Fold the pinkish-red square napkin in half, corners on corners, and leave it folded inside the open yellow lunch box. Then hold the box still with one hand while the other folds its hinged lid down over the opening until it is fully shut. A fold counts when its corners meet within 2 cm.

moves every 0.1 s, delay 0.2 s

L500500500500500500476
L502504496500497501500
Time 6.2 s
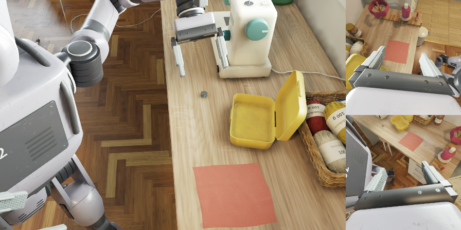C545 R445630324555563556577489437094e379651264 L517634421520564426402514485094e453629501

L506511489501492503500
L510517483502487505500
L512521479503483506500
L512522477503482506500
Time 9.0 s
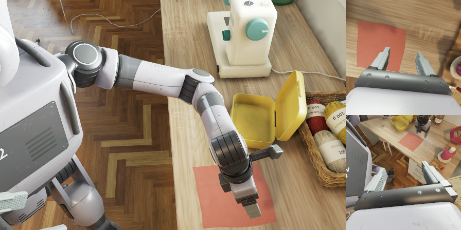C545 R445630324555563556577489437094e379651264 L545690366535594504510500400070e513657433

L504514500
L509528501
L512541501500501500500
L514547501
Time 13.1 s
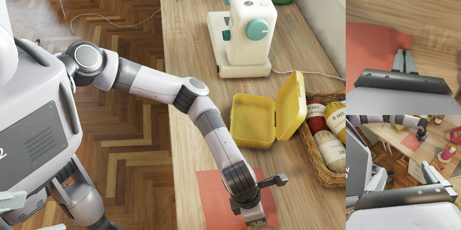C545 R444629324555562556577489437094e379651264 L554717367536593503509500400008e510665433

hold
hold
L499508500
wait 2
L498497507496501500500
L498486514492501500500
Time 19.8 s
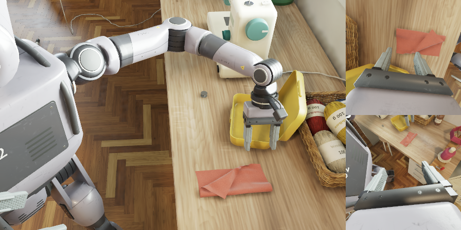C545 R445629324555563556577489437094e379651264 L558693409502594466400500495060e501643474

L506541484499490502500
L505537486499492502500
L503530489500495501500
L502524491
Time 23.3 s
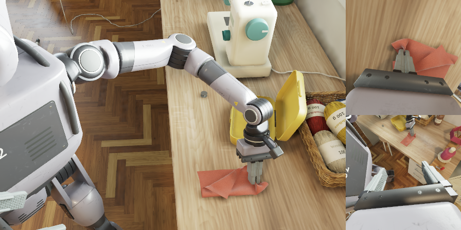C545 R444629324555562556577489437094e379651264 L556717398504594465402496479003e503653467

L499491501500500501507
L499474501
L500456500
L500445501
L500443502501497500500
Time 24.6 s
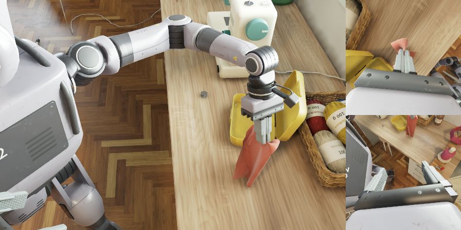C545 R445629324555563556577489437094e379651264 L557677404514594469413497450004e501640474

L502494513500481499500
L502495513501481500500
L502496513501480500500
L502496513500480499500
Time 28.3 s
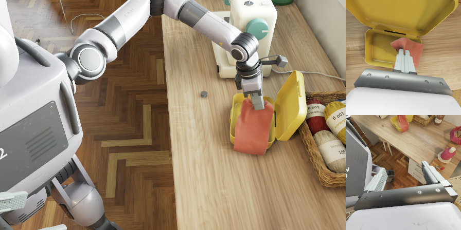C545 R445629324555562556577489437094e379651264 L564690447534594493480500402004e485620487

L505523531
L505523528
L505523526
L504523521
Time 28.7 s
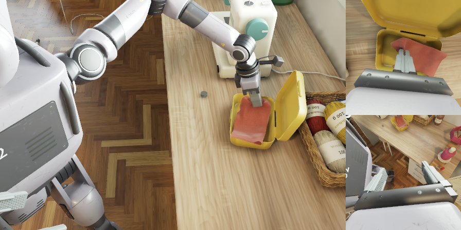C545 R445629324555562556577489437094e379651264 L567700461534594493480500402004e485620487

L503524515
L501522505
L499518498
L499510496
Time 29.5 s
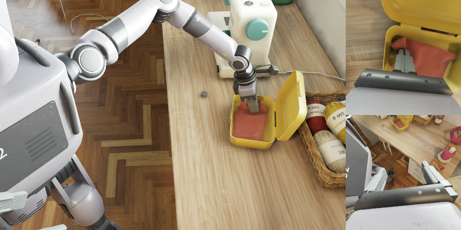C545 R445629324555562556577489437094e379651264 L569715469534594493480500402004e489625486

hold
L500501500500500500524
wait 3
L501500500
hold
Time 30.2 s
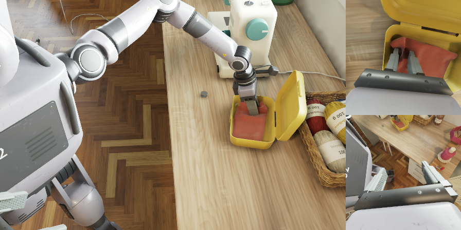C545 R445630324555563556577489437094e379651264 L568715469534594493480500402028e489626486

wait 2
L500497500
L500486500
L499473499500500500528
L496463492
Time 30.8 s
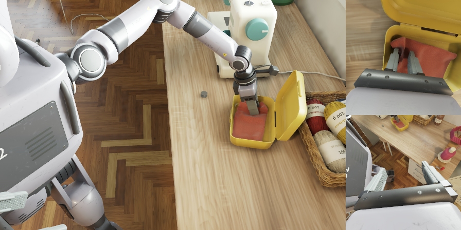C545 R445629324555563556577489437094e379651264 L569714469534594493480500402028e489626486

L492461483e486486507
L486467470
L482477460
L479484456500500501500
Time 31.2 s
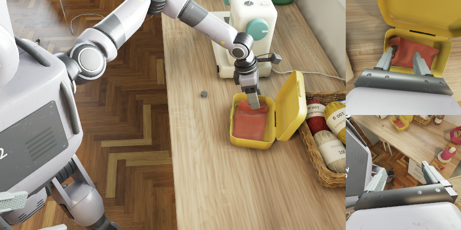C545 R445629324555563556577489437094e379651264 L566699464534594493480500402056e484620488

L479485455
L480485456
L480486457500500501500
L483488462
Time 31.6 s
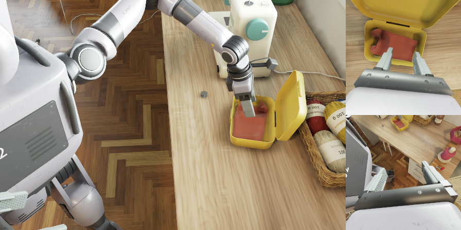C545 R445630324555563556577489437094e379651264 L558691446534594494481500402056e482616488

L487490471
L492494483
hold
hold
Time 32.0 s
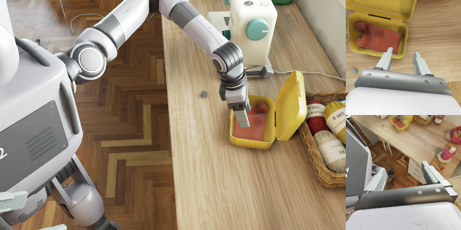C545 R445630324555563556577489437094e379651264 L551686431533594494481500402056e485618487

hold
L505511499500500500480
L511523498
L515534497500499500500
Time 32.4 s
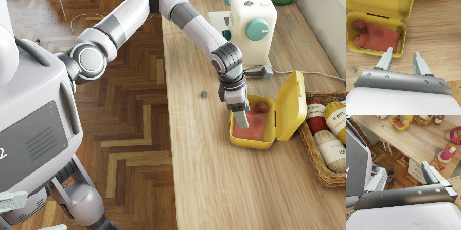C545 R445629324555563556577489437094e379651264 L551686431533594494481500402056e485618487

L516537497
L514534497
L510528499
L507524499
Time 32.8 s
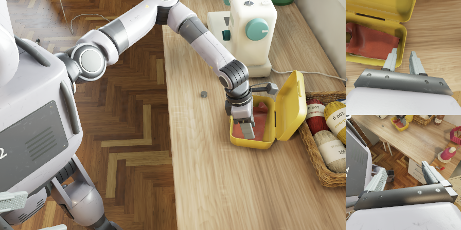C545 R445629324555563556577489437094e379651264 L557701429533594494482500402036e491625484

L506521499
L504513499
hold
hold
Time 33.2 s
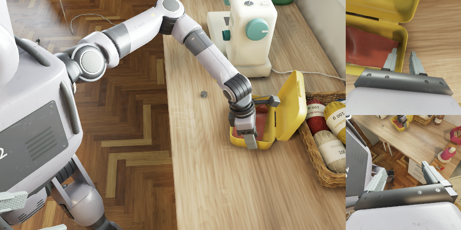C545 R445630324555563556577489437094e379651264 L560711429533594494482500402036e494632481

L499499500500500500464
hold
L500500501
hold
hold
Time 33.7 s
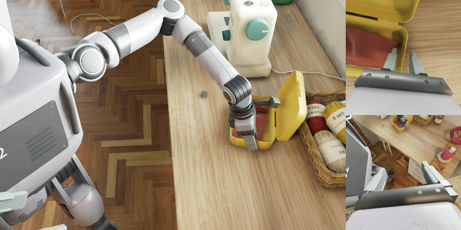C545 R445630324555563556577489437094e379651264 L560711429533594494482500402034e495633481

hold
hold
hold
L493501487
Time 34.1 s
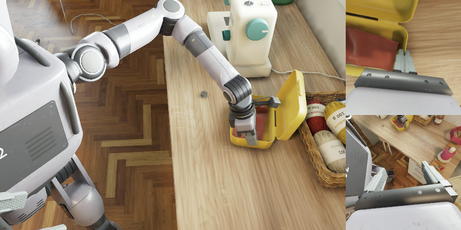C545 R445630324555562556577489437094e379651264 L560711429533594496481502402004e495633481

L486501475
L480501464
L478501461
L477502460
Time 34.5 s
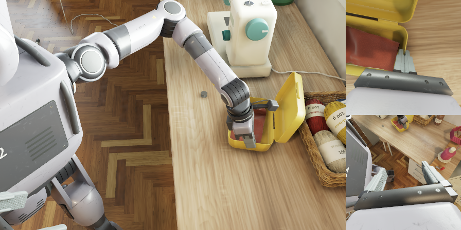C545 R445630324555563556577489437094e379651264 L557711425534594497482503402004e496634480

L477502460
L477501459
L476501459
L476501459e511519480
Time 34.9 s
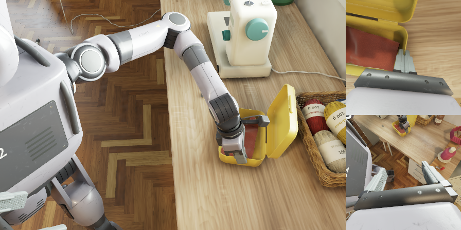C545 R445629324555563556577489437094e379651264 L548711410534594497482504402004e499642476

L476501459496500501500
L477501459
L477501460
L477501460
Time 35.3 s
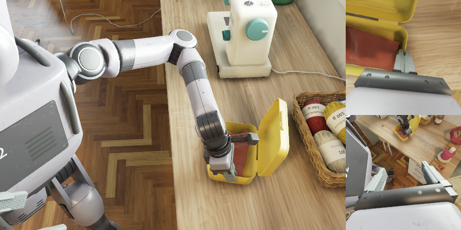C545 R445630324555563556577489437094e379651264 L538711394534594497482503402004e504651467

L477502461
L478502464
L482502469
L489502480
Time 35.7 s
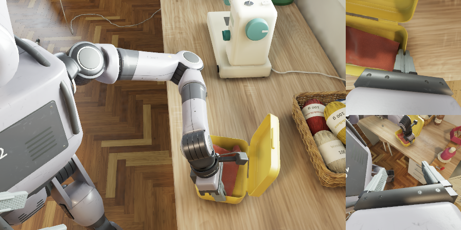C545 R445629324555563556577489437094e379651264 L529711379534594497482503402004e507660454

hold
hold
hold
R509511507500501500486 L499502499497499501528
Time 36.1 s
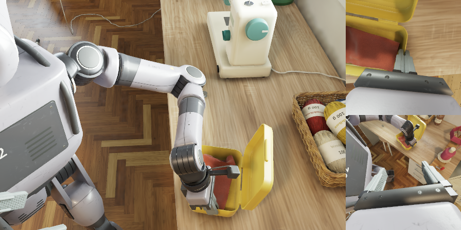C545 R445629324555563556577489437094e379651264 L524711371534594496482503402004e508665445

R518524515501503501500
R526534522501504502500
R529538524501504501500 L500499499
R530540526501504501500 L500486499
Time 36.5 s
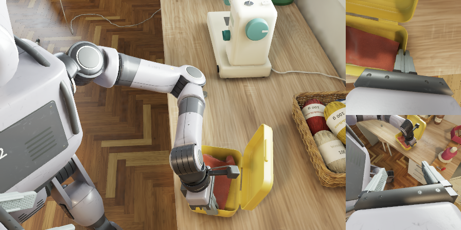C545 R448634327555562555576490435094e381653266 L524711371534594496482503402004e508665445

R531541526501505501500 L500470502498500501540
R531541526501505501500 L498458512499500501534
R531541526501505501500 L495455524
R531541526500505501500 L492460536500500501500
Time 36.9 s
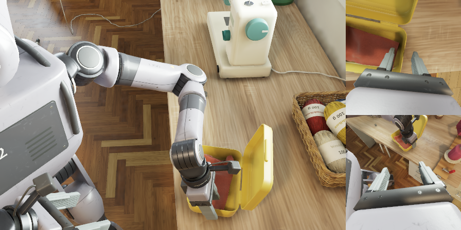C545 R461650337557563553572493431080e388661271 L524705371533594495482501402059e509663446

R530541526500505502500 L490466544500500502500
R530541526501505502500 L489469548501500502500
R531541525501505501500 L489470547501500502500
R531541525501505501500 L490474540501500502500
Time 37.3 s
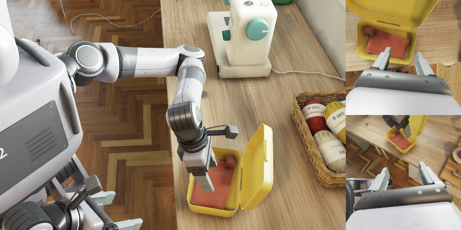C545 R474667348559564550567495426080e395670280 L521688384532595494482500402066e508652458

R531541525501505501500 L492478533501499502500
R531542526501505501500 L496487519
R530540524501505501500 L499496506
R526535521501504501500
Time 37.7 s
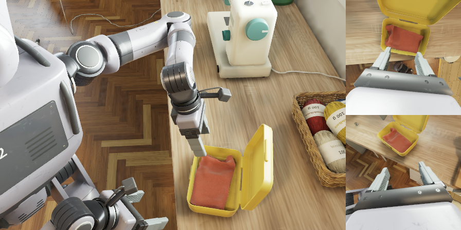C545 R487685359561564547562498422080e402677291 L517676402530595495482500402066e500637476

R521528517501503501500
R512517510
hold
R501501500 L500500500
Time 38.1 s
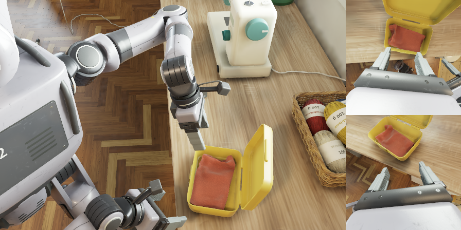C545 R498699368563564544558500418080e407681303 L517675403529595495482500402066e498635477

hold
hold
Re502494495
R500499499e506486488
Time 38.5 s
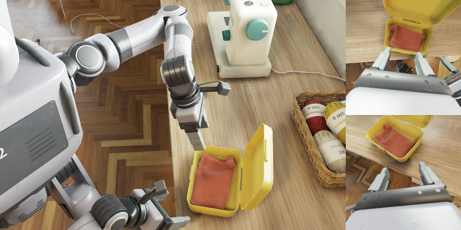C545 R499701369563564544557500418080e408681304 L517675403529595495482500402066e498635477

Re508480484
Re509478485
R504504503500501500500e510479492 L508497499
R510511509e511488504 L523494497500500499500
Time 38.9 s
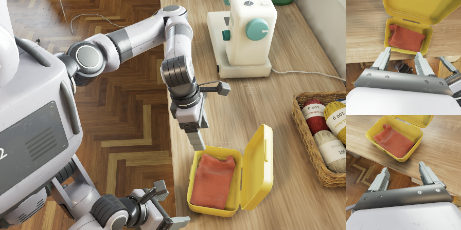C545 R499701369563564544557500418080e409677300 L517675403529595495482500402066e498635477

R515516514500501500500e511498516 L538490495499500498500
R517518516 L548486494499500498500
R516515515 L553484494500500497500
R513511511 L554484493500500497500
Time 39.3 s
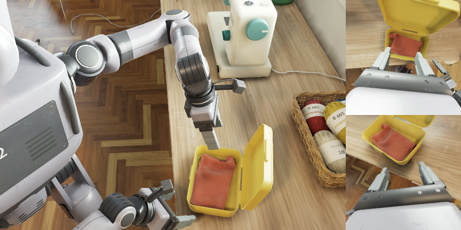C545 R504706373563564543556500417080e414671301 L528672402531595494482500402066e500637475

R511507509 L555486492500500497500
R511505508 L555491492500500497500
R509503506500500500485 L553502493499500497500
L550517493499499496500
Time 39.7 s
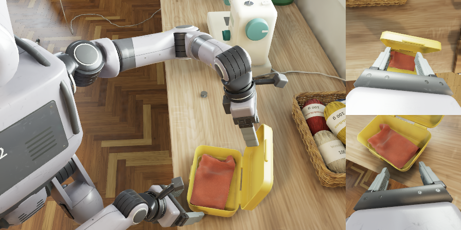C545 R510710378563564543556501417080e418672309 L551666399533594494482500402066e507643465

R501500500 L538528494
L523533496500500498500
L510527499
L503515499
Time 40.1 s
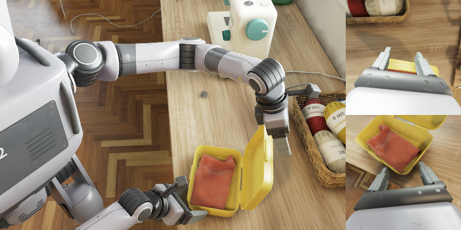C545 R511710379563564543556501417068e419671312 L569674396536593494483500401066e510647456

hold
L500500500
hold
hold
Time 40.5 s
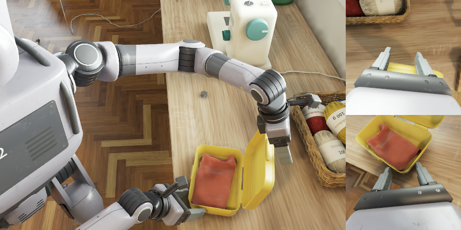C545 R511710379563564543556501417065e419671312 L570679395537593494483500401066e510649456

hold
L487499502
L473498504
R500500501 L465496506500500501500
L463497506
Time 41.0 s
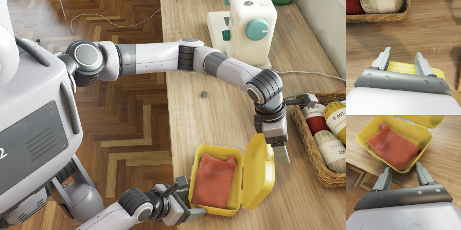C545 R511710379563564543556501417065e419671312 L567679396537593494483500401066e509649457

L463499506501500502500
R501500500500501500495 L462501506
R501500500500500500497 L462502506500500502500
L463504507500500502500
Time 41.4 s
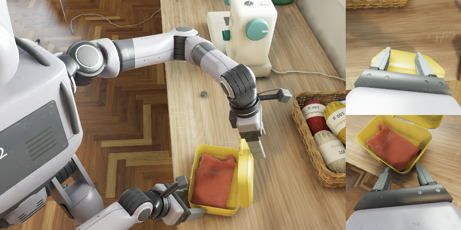C545 R512710379563564543556501417065e419672312 L552677399536593494483500401066e506646466

L463506506500500502500
L464509506
L467514506
L470520505500500501500
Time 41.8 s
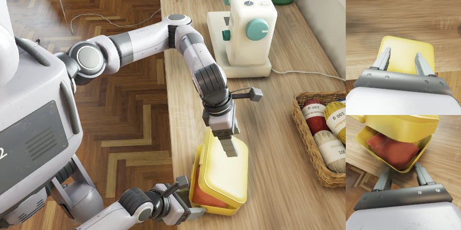C545 R512710379563564543556501417062e419671312 L536679401535594494483500401066e501640474

L474524504
R501500500 L479525503500500501500
L483524503
L487521502
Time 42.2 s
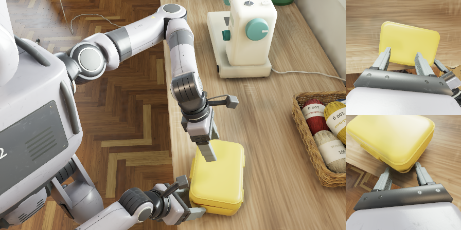C545 R512710379563564543556501417062e419671312 L524688404534594494483500401066e497635479

L492516501
R500500500499501500497e502496498 L496511500
Re503495498 L499510500
R500500501500500500500 L500510501
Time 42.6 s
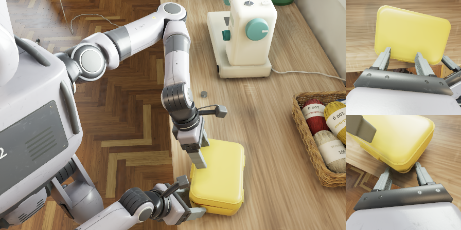C545 R512710379563564543556501417062e419671312 L519696404534594494483500401066e497635479

L501512501
L501511500
L501512500
R502501501
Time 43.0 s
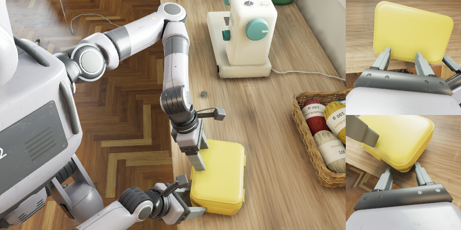C545 R512710379564564543556500417059e420670312 L519698404534594494483500401066e496635479

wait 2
R502500501500500500527 L501509500
R500500500 L501507500
R492496495 L501506500
R484491489
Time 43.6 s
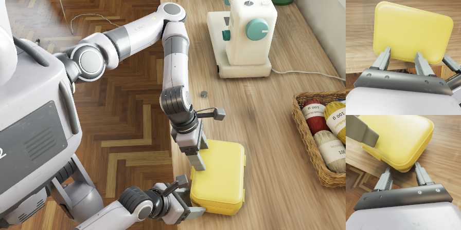C545 R512710379564564542555500417059e420670312 L519698404535594494483500401066e496635479

R479484483
R477478482 L502506502
R476471482 L508506513
R476467483 L516506527
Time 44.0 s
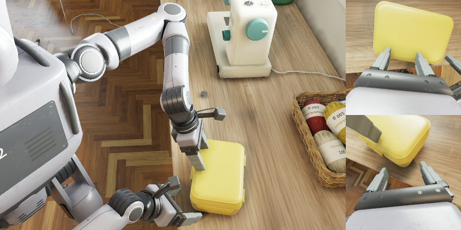C545 R506706375564564542555500417086e417671305 L519698404534594494483500401066e496636479

R480470486 L522506538501500501500e478462516
R484476489 L524506543e476464514
R492487494 L525506544
L524506544
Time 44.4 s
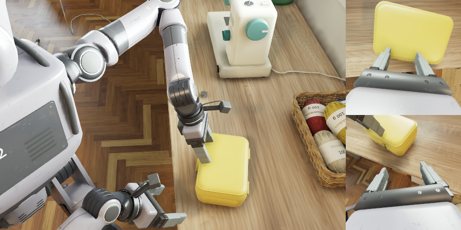C545 R496694368564564542555500417086e411667293 L524698413534594493482499402066e491625484

L525506545
R501500501 L525506545
L525506545
L525506544
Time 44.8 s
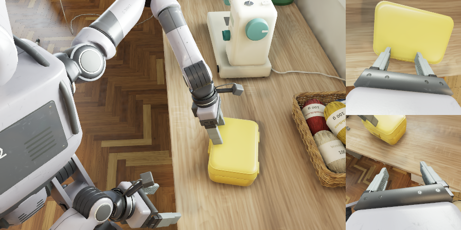C545 R493690367564564542556500417086e410666291 L535698430534594493482499402066e482612488

L525506544
L524506544
L522506541
L520506535
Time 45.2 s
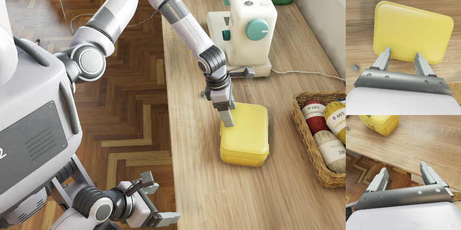C545 R493690367564564543556500417086e410666291 L545698447534594493482499402066e478608488

L512506522
hold
L501506503
hold
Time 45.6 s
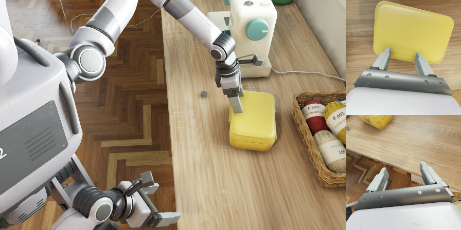C545 R493690367564564542556500417086e410666291 L552698460534594493482499402066e477609489

hold
hold
hold
R502501501
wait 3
L500495502
